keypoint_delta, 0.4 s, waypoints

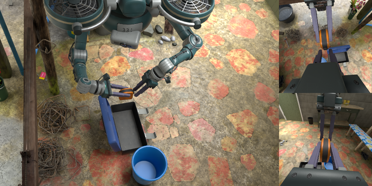R 104 1186 759, 89 41 19, 21 0 -98, 30. L 151 1194 769, -49 86 -11, -20 1 98, 23. Camera 2140, 12 84 54, 99 -14 0

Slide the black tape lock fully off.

R500500500506499470494499529 L500490500504500478495500521
